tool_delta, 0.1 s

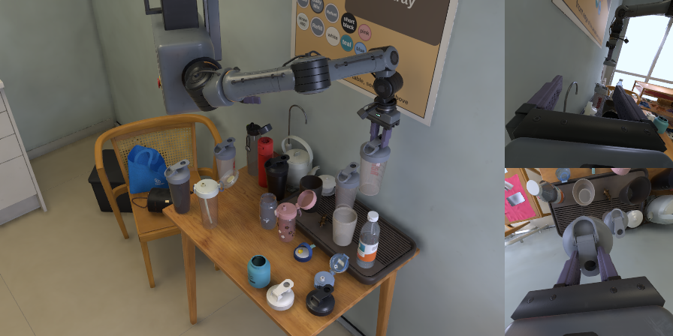R 396 989 1388, 0 100 0, -64 0 77, 34. L 27 1056 1813, 83 -17 -53, -53 0 -85, 94. Base. Camera 1410, -1 62 78, 100 2 0

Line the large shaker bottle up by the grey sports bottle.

R504530459500500504467 L500500500 B500500500
